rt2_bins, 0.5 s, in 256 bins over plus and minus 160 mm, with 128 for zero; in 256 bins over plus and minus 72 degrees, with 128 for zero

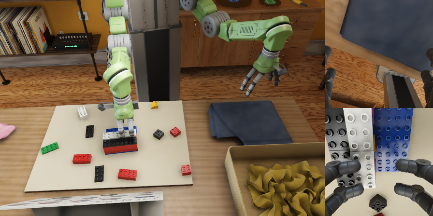R 458 -237 77, 0 0 -100, -99 12 0, 42, tips 18 -30 131, 18 29 130, -18 28 130, -18 -29 131. L 427 327 143, 0 0 -100, 20 -98 0, 126, tips 18 74 147, 18 -74 147, -18 -74 147, -18 74 147. Base. Camera 1120 -236 824, -69 15 -71, 23 97 -2

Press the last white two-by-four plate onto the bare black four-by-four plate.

0 127 129 109 128 128 128 169 128 128 128 128 128 128 128 128 128 128 128 128 128 128 128 128 128 128 0 128 128 128 128 128 128 128 128 128 128 128 128 128 128 128
